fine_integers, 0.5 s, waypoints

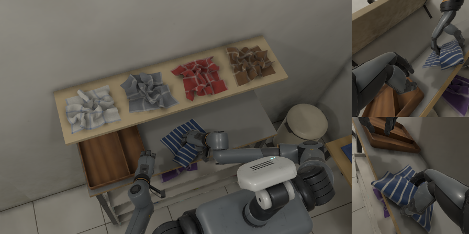R 497 -37 25, 0 1 -100, 84 55 1, 68, tips 17 5 124, 28 90 125, 6 89 125, -16 88 121. L 471 168 77, 41 -20 -89, -81 37 -46, 26, tips 16 -26 123, 25 -68 125, 6 -68 124, -14 -68 121. Base. Camera -73 291 1501, 44 -19 -88, -34 -94 3
49732,-3745,2484,-14924,-27587,-138,6809,1702,506,12383,2751,8993,12456,560,8938,12493,-1624,8765,12072,47118,16767,7749,-15228,23919,-5876,2576,1645,-2580,12337,2542,-6799,12491,560,-6813,12446,-1449,-6842,12121,0,0,0

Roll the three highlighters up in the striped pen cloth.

48417,-5135,2481,-10600,-29479,-74,5337,1703,1169,12395,2753,8725,12484,560,8884,12489,-1630,8521,12071,47110,16742,7778,-15228,23918,-5875,2602,1662,-2634,12340,2526,-6723,12488,560,-6821,12443,-1441,-6849,12117,4,0,3
